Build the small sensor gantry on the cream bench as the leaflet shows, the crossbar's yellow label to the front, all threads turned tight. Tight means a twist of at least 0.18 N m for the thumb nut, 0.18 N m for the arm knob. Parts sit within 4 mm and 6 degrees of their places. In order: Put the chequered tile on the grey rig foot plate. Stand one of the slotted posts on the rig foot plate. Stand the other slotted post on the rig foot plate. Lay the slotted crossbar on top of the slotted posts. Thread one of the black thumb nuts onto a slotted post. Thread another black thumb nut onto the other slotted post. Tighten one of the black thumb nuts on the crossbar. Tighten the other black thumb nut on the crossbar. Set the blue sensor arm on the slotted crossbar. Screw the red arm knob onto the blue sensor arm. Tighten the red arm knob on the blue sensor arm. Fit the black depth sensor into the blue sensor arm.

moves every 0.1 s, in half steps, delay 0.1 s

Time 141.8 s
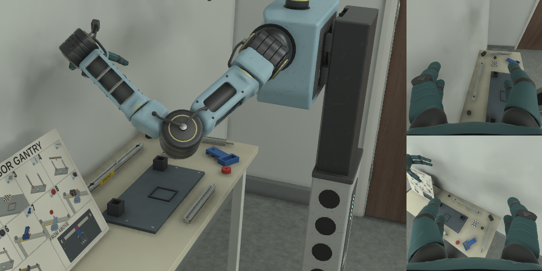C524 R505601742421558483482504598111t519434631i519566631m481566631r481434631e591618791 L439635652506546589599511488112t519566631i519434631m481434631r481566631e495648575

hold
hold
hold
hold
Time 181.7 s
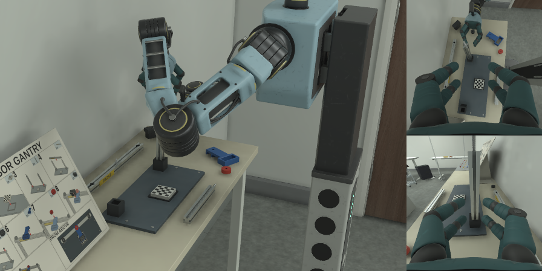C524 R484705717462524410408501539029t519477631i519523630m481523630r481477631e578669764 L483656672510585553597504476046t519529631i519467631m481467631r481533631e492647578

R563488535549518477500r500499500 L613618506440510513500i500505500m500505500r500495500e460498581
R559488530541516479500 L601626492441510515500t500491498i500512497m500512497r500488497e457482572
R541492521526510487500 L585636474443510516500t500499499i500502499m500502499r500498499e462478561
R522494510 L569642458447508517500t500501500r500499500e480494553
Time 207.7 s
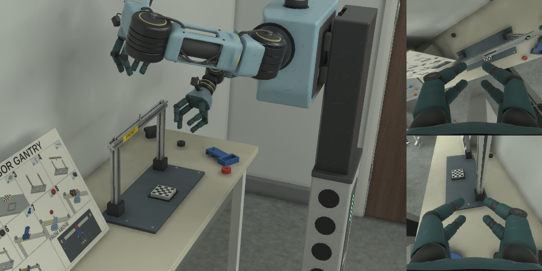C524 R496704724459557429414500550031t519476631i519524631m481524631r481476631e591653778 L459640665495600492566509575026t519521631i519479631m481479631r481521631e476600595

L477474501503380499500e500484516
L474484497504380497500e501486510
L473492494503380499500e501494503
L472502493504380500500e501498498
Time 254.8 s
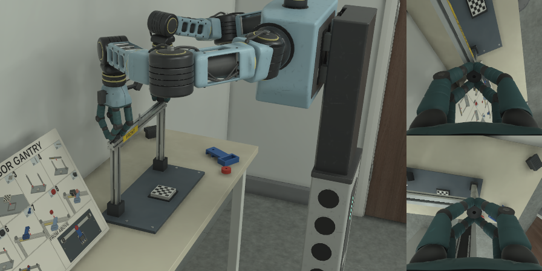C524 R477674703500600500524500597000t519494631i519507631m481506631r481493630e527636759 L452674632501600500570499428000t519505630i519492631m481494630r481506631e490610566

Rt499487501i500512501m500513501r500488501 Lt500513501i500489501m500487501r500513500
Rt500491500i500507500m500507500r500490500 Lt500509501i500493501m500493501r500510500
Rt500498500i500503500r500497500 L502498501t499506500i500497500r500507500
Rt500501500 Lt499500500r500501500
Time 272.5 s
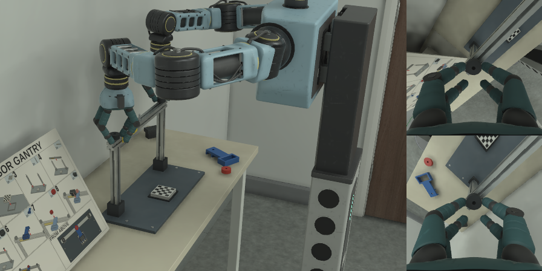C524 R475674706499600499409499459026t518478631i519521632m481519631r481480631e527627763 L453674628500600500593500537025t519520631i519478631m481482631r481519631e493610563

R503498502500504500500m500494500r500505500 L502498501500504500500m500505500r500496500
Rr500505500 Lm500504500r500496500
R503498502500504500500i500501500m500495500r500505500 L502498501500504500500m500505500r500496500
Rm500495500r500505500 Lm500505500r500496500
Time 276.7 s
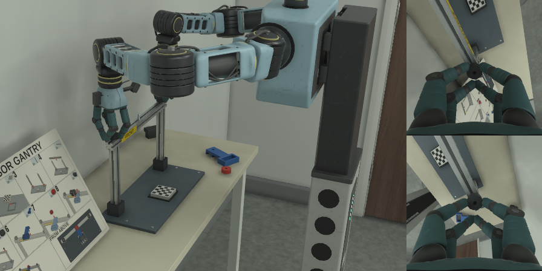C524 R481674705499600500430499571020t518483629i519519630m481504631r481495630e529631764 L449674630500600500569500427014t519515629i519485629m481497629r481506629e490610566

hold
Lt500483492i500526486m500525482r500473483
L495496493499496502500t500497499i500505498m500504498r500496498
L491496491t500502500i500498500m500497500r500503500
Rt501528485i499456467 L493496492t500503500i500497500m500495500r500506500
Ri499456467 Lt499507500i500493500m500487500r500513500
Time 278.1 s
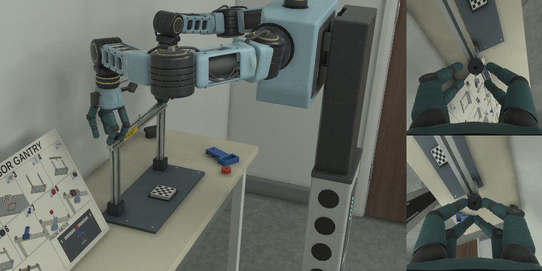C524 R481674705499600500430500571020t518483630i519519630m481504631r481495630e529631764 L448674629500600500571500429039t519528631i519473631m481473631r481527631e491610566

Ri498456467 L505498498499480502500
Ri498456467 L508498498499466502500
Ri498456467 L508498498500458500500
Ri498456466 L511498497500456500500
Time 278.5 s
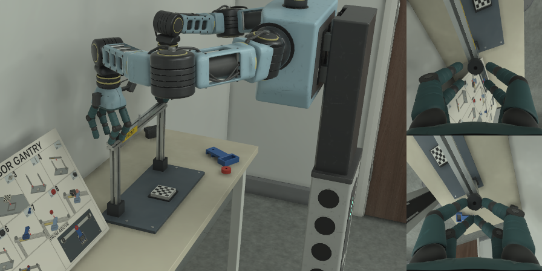C524 R481674705499600500430500571020t518483630i519519630m481504631r481495630e529631764 L448674629500600500579500438038t519527631i519473631m481473631r481527631e491610565

Ri498456466 L511498497500454500500
Ri498456467 L510498499500454500500
Ri498456467 L510498499500454500500
Ri498456466 L510498499500454500500
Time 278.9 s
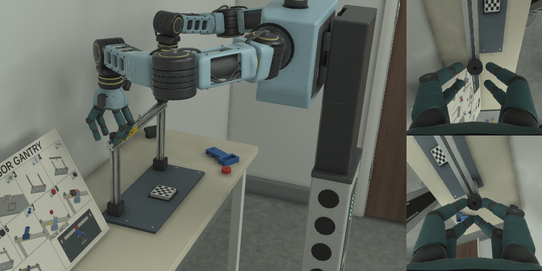C524 R481674705499600500430500571020t518483630i519519630m481504631r481495630e529631764 L449674628500600500592500461038t519527631i519473631m481473631r481527631e492611565

Ri498456466 L510498499500454500500
Ri498456466 L510498499500454500500
Ri498456467 L511498501500454500500
Ri498456466 L511498501500454500500
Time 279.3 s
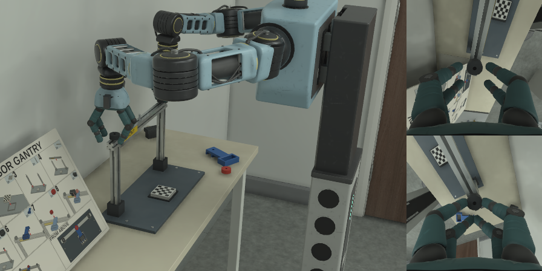C524 R481674705499600500430500571020t518483630i519519630m481504631r481495630e529631764 L451674628500600500599500486038t519527631i519473631m481473631r481527631e492611564

Ri498456466 L511498501499454502500
Ri498456466 L511498501499454502500
Ri498456466 L511498501500454500500
Ri498456466 L511500501500454500500e499496502
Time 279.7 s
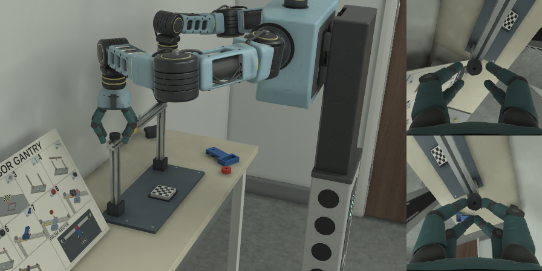C524 R481674705499600500430500571020t518483630i519519630m481504631r481495630e529631764 L452674628500600500599500512038t519527631i519473631m481473631r481527631e493611563

Ri498456466 L510500503500454500500e499496502
Ri498456466 L510498503500460500500e499494502
Ri498456466 L507498504500474500500
Ri498456466
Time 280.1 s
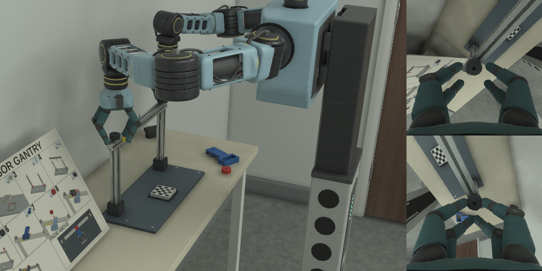C524 R481674705499600500430500571020t518483630i519519630m481504631r481495630e529631764 L453674628500600500593500537038t519527631i519473631m481473631r481527631e493610563

Ri497456466 L503498502
Ri497456466
Ri497456466
Rt501528486i497456466 Lt500497500i500503500m500504500r500497500
Ri497456466 Lt500496500i500505500m500505500r500495500
Ri497456466 L503498499502500501500t500496500m500505500
Ri497456466 Lt500496500i500505500m500505500r500495500
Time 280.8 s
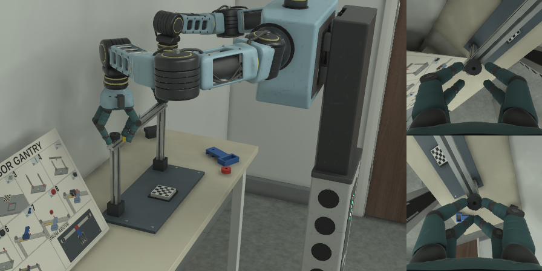C524 R481674705499600500430500571020t518482630i519518630m481504631r481495630e529631764 L453674628500600500592500539034t519525631i519475631m481475631r481525631e493610563

Ri497456466 L502498501502502501500t500496500i500504500m500505500r500496500
Ri497456466 L502498501t500496500i500504500m500505500r500496500
Ri497456466 L502498501499504502500t500496500i500505500m500505500r500496500
Ri497456466 L502498501499504502500t500501500i500499500m500505500r500496500
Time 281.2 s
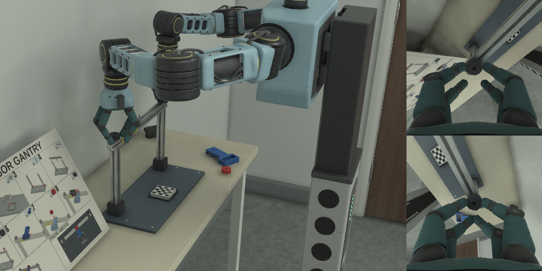C524 R481674705499600500430500571020t519482630i519518630m481504631r481495630e529631764 L453674628500600501592500538025t519521631i519479631m481481631r481520631e494610563

Ri497456466 Li500499500m500505500r500496500
Ri497456466 L502498501500504500500m500505500r500496500
Ri497456466 Lm500505500r500496500
Ri497456466 L502498501500504500500m500505500r500496500
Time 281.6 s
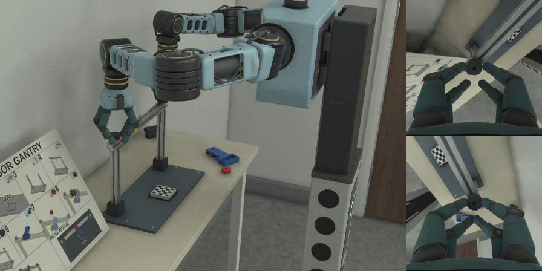C524 R481674705500600500430500571020t519482630i519518630m481504631r481495630e529631764 L453674628499600500593501536027t519522631i519479631m481486631r481515631e494610563

Ri497456466 L502498501500504500500m500505500r500496500
Ri497456466 L502498501500504500500m500505500r500496500
Ri497456466 L503498499500504500500m500505500r500496500
Ri497456466 L500498500500516500500t500490497i500515495m500514493r500487494
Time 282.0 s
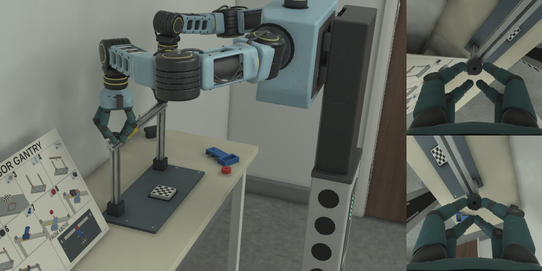C524 R481674705500600500430500571020t519482630i519518630m481504631r481495630e529631764 L453674628500600500594500534027t519522631i519479631m481493631r481510631e493610563

Ri497456466 L498498499500530500500t500477491i500534484m500529480r500471482
Ri497456466 L496498500499542502500t500468483i500545469m500539464r500461466
Ri497456466 L496498500499548502500t500468482i500544468m500538464r500461466
Ri497456466 L496498500499550502500i500544467m500538464r500461466
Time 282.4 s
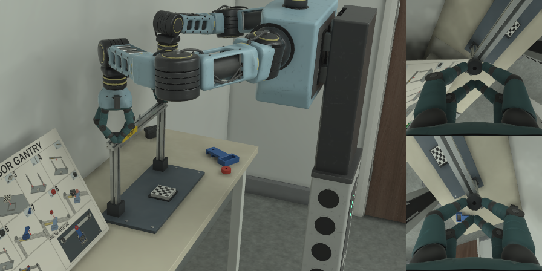C524 R481674705500600500430500571020t519482630i519518630m481504631r481495630e529631764 L452674628500600500598500518020t519519630i519482630m481497629r481506629e493611563

Ri497456466 L496498500500550500500
Ri497456466 L495498502500550500500
Ri497456466 L495498502500550500500
Ri497456466 L496498503500540500500
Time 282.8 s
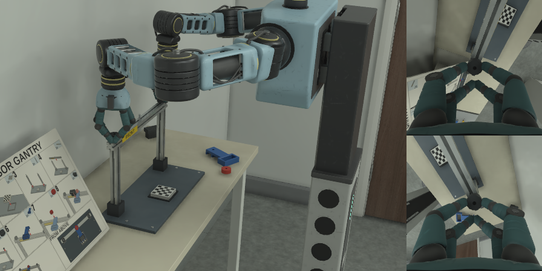C524 R481674705499600500430500571020t519482630i519518630m481504631r481495630e529631764 L451674628499600500600501494020t520518630i519482630m481497629r481506629e493611563

Ri497456466
Ri497456466
Ri497456466
Ri497456466
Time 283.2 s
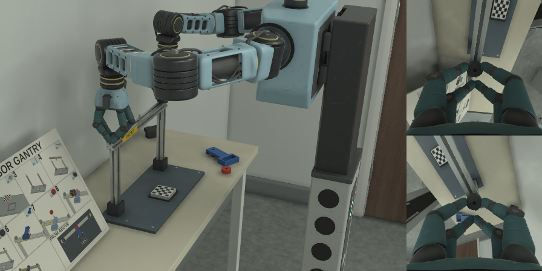C524 R481674705499600500430500571020t519482630i519518630m481504631r481495630e529631764 L450674628500600501597501477018t520518629i519484630m481497629r481506629e492611564

Ri497456466 Li501543469
Ri497456466 L500496496500506500500
Ri497456466 L497496496500520500500
Ri497456466 L495496497499534502500
Ri497456466 L495498497499542502500
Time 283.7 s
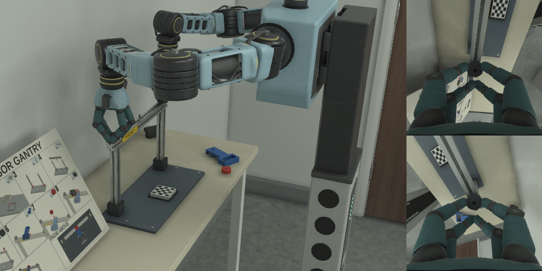C524 R481674705499600500430500571020t519482630i519518630m481504631r481495630e529631764 L450674629500600501596500471018t520518629i519484630m481497629r481506629e492611564

Ri497456466 L495498497499540502500
Ri497457466 L495498493500528500500t498471484i501541470
Ri497457466 Li501540470
Ri497457466 Li501540470
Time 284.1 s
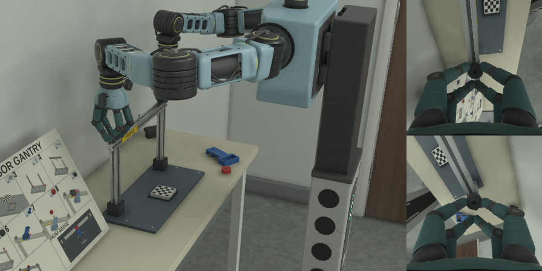C524 R481674705499600499430500571020t519482630i519518630m481504631r481495630e529631764 L450674629499600501589501454014t520516629i519486630m481497629r481506629e492611565

Ri497457466
Ri497457466
Ri497457466 Lt499476487i500536475m500534471r500465473
Ri497457466 Lt499489496i500517492m500516490r500484491
Ri497457466 L495496488497498501500t500501500i500499500m500499500r500501500
Ri497457466 Lt500503500i500497500m500497500r500503500
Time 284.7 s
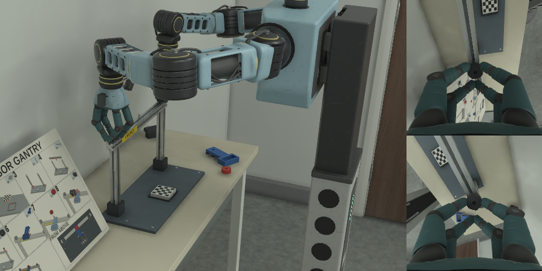C524 R481674705499600499430500571020t519482630i519518630m481504631r481495630e529631764 L450674629500600501587501451016t520517629i519485630m481496629r481507629e492611565

Ri497457466 Lt500504500i500496500m500496500r500504500
Ri497457466 L498498492500496500500t499510500i500490500m500481501r500516501
Rt500529485i497457466 Lt499511500i500489500m500480501r500516501
Ri497457466 Lt498510501i500492501r500514501
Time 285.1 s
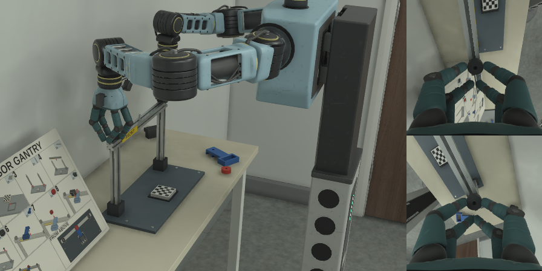C524 R481674705499600500430500571020t519482630i519518630m481504631r481495630e529631764 L449674628499600500588501452028t520523630i519479630m481490630r481513630e492611564

Ri497457466 L503500502500498500500t499501501i500498500m500491500
Ri497457466 Lt499496501
Ri497457466 L504500500500498500500i500501500
Ri497457466 L504498500
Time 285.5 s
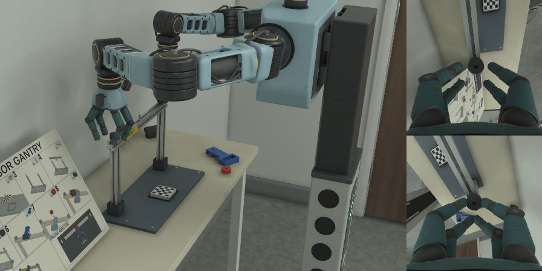C524 R481674705500600500430500571020t518482630i519518630m481504631r481495630e529631764 L449674628500600500588501453041t519530631i519472631m481474631r481526631e492611564

Ri497457466 L504498500500496500500
Ri497457466 L504498500500486500500
Ri497457466 L507498499500470500500e499496502
Ri497457466 L510498499500458500500
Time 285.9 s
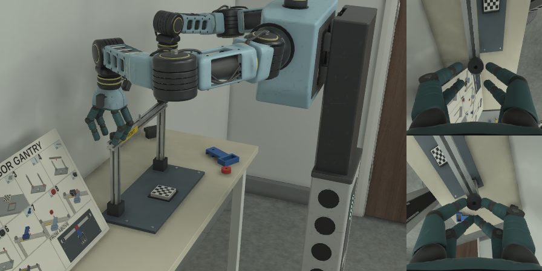C524 R481674705500600500430500571020t518482630i519518630m481504631r481495630e529631764 L449674628500600501591500457038t518527631i519473631m481473631r481526631e492611564

Ri497457466 L512498500500452500500
Ri497457466 L512498500500450500500
Ri496457466 L512498500500450500500
Ri496457466 L512498500500450500500
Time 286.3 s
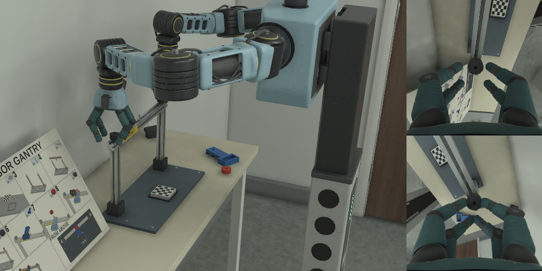C524 R481674705500600500430500571020t518482630i519518630m481504631r481495630e529631764 L450674627500600500599500483038t518527631i519473631m481473631r481526631e493611564

Ri496457466 L512498500500452500500
Ri496457466 L509498500500464500500
Ri496457466 L506498501500478500500
Ri496457466
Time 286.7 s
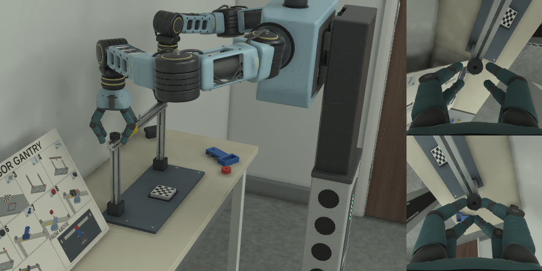C524 R481674705500600500430500571020t518482630i519518630m481504631r481495630e529631764 L451674627500600500600500506038t518527631i519473631m481473631r481526631e493611563

Ri496457466
Ri496457466
Ri496457466
Ri496457466 Lt500495500i500504500m500505500r500496500
Ri496457466 L504500500499502502500
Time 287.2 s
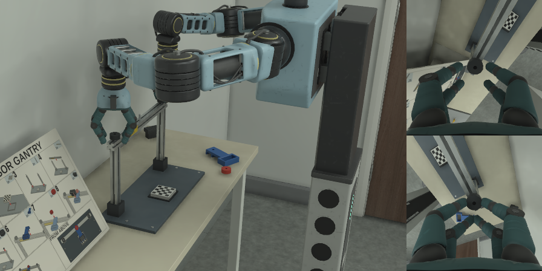C524 R481674705500600500430500571020t518482630i519518630m481504631r481495630e529631764 L452674627500600501600500510038t518527631i519473631m481473631r481526631e493611563

Ri496457466 L505500498499504502500t500495500i500504500r500496500
Ri496457466 Lt500495500i500504500m500504500r500496500
Ri496457466 L504498500500504500500t500495500i500504500m500504500r500496500
Ri496457466 L503498502500504500500t500497500i500504500m500504500r500496500
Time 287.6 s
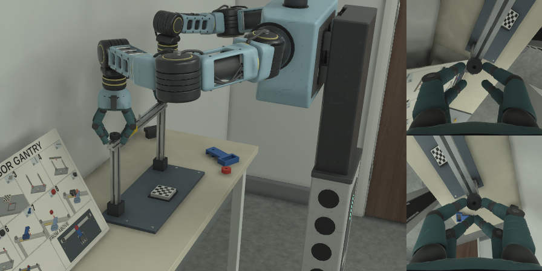C524 R481674705500600500430500571020t518482630i519518630m481504631r481495630e529631764 L452674627499600500600501508027t518521631i519478631m481479631r481521631e494611563

Ri496457466 L502498501500504500500t500501499i500504500m500504500r500496500
Ri496457466 L502498501500504500500i500499500m500504500r500496500
Ri496457466 L502498501500504500500t500501500m500504500r500496500
Ri496457466 Lm500504500r500496500
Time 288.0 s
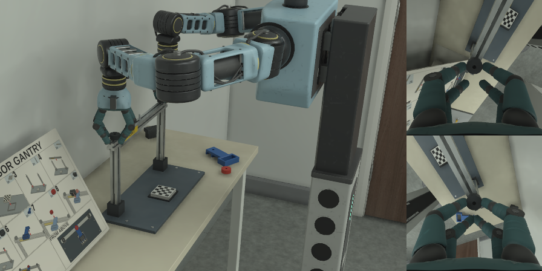C524 R481674705500600500430500571020t518482630i519518630m481504631r481495630e529631764 L452674627499600500600501506027t518521631i519478631m481484631r481516631e494611563

Ri496457466 L502498501500504500500t500501500m500504500r500496500
Ri496457466 Lm500504500r500496500
Ri496457466 L502498501500504500500m500504500r500496500
Ri496457466 Lm500504500r500496500
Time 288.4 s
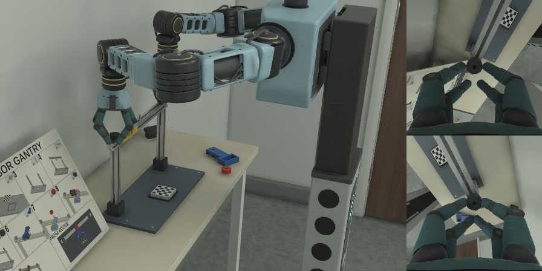C524 R481674705500600500430500571020t518482630i519518630m481504631r481495630e529631764 L452674627500600500600500504028t518522631i519478631m481488631r481512631e494611563

Ri496457466 L502498501500510500500m500504500r500496500
Ri496457466 L499498502499522502500t500498500i500504499m500503499r500497499
Ri496457466 L497498501497536501500t500484495i500524491m500521489r500479489
Ri496457466 L496498503498544499500t500496500i500504500m500504500r500496500
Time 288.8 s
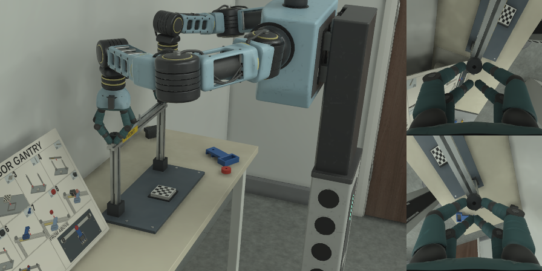C524 R481674705500600500430500571020t518482630i519518630m481504631r481495630e529631764 L451674627499600500600501496026t518521631i519479631m481492630r481508630e494611563

Ri496457466 L495498504500548500500t500502501i500498501r500499502e492494510
Ri496457466 L495498504500550500500r500499502
Ri496457466 L495500504500544500500t500489496i500517494m500514493r500486493
Ri496457466 L498500503500530500500t500476490i500534483m500530479r500470479
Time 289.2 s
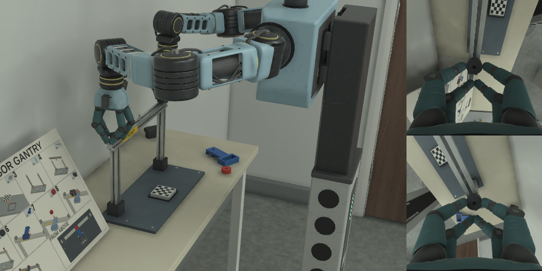C524 R481674705500600500430500571020t518482630i519518630m481504631r481495630e529631764 L450674627500600500595500470026t518521631i519479631m481493631r481507632e493611564

Ri496457466 L499498502t500477490i500534482m500530478r500470478
Rt501529485i496457466 Lt500484494i500524489m500522486r500479486
Ri496457466 Lt500483493i500527487m500524484r500477484
Ri495457466 Lt500479491i500532483m500528480r500472480
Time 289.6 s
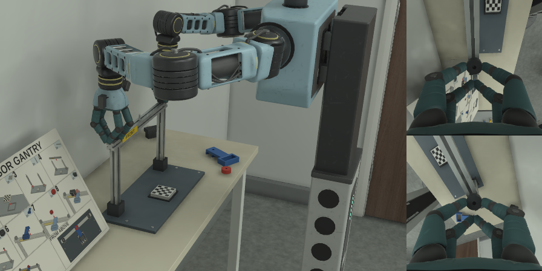C524 R481674705500600500430500571020t519482630i519518630m481504631r481495630e529631764 L450674627500600500592500461021t519518630i519481631m481495630r481505630e492611564

Ri495457466 Lt500475488i500537477m500533474r500467474
Ri495457466 L502498501499512502500t500472485i500541472m500536469r500463469
Ri495457466 L501498503500526500500t500469482i500544468m500539464r500461464
Ri495457466 L497498505500538500500t499472485i500541473m500536469r500464469
Ri495457466 L497496505500544500500t499470483i500544468m500538464r500461464
Ri495456466 L496496507500548500500
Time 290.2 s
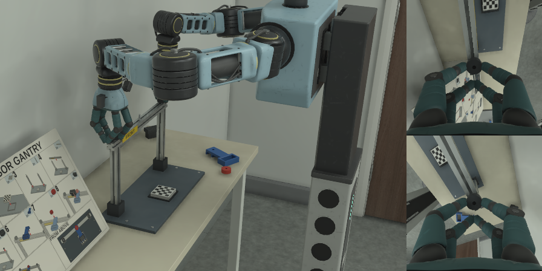C524 R481674705500600500430500571020t519482630i519518630m481504631r481495630e529631764 L449674627500600500587500452020t520518630i519482631m481496630r481505630e492611564

Ri495456466 L496496507500548500500
Ri495456466 L499498506500538500500
Ri495456466
Ri495456466
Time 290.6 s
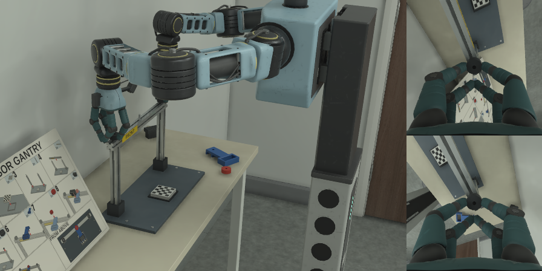C524 R481674705500600500430500571020t519482630i519518630m481504631r481495630e529631764 L448674628500600500572500431020t520518630i519482630m481496630r481505630e491611565

Ri495456466
Ri495456466
Ri495456466
Rt500518492i498470483m500471479r500529480 Lt499481491i501530484m500526481r500473481
Rt500503499i499494498m500494497r500506497 Lt500497499i500506498m500505498r500495498
Rt500498500i500502500m500502500r500498500 Lt500502500i500498500m500498500r500502500
Rt500497500i500504500m500503500r500496500 L502496501t500503500i500496500m500497500r500504500
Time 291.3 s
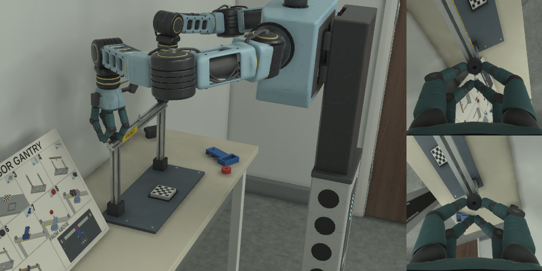C524 R481674705500600500430500571023t519480630i519520630m481506631r481493631e529631764 L448674628500600500570500429024t520520630i519480631m481494630r481507630e491611565

Rt500492500i500507500m500510500r500489500 Lt499507500i500492500m500489500r500511500
Rt500488501i500512501m500520500r500482500 Lt499511500i500489500m500482500r500518500
Rt500492501i500509501r500483500 Lt499509501i500493501m500483501r500517501
Rt500500501i500502501 Lt499501501i500499501m500488501
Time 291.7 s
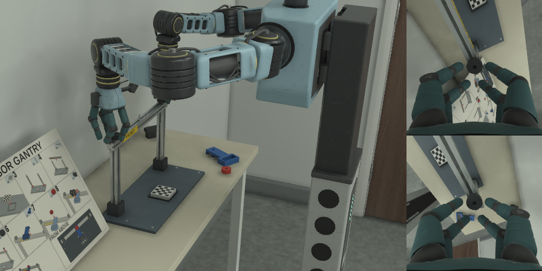C524 R481674705499600500430500572041t519471631i519528630m481518632r481481631e529631764 L448674628500600500570500429040t519528630i519472631m481482630r481519631e491611565

Rt500503500i500497500 Li500502500
Lm500497500
Ri500498500
hold
R502498501
